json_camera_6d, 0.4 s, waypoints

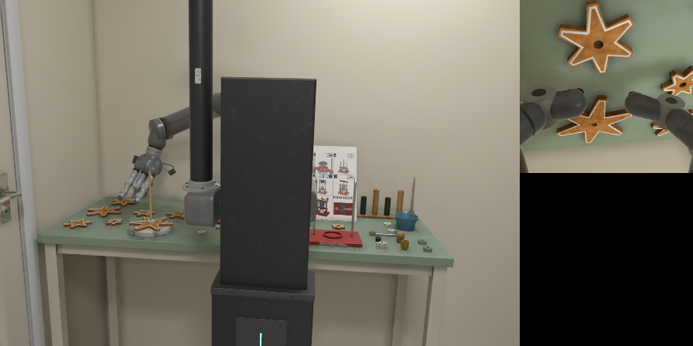R -461 96 1666, -33 94 5, -4 4 -100, 32, tips 0 -29 158, 30 124 157, 0 26 160, -30 118 162. Base. Camera 491, 2 -98 -19
{"arm": {"position": [-0.461, 0.096, 1.666], "rotation": [0.945, 0.328, -0.022, -0.039, 0.044, -0.998], "gripper": 0.032, "thumb": [0.000, -0.029, 0.158], "index": [0.030, 0.124, 0.157], "middle": [0.000, 0.026, 0.160], "ring": [-0.030, 0.118, 0.162]}, "base": [0.000, 0.000, 0.000]}

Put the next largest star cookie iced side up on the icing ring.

{"arm": {"position": [-0.541, 0.123, 1.671], "rotation": [0.939, 0.291, -0.185, -0.205, 0.038, -0.978], "gripper": 0.032, "thumb": [0.000, -0.029, 0.158], "index": [0.030, 0.124, 0.157], "middle": [0.000, 0.026, 0.160], "ring": [-0.030, 0.124, 0.156]}, "base": [0.000, 0.000, 0.001]}
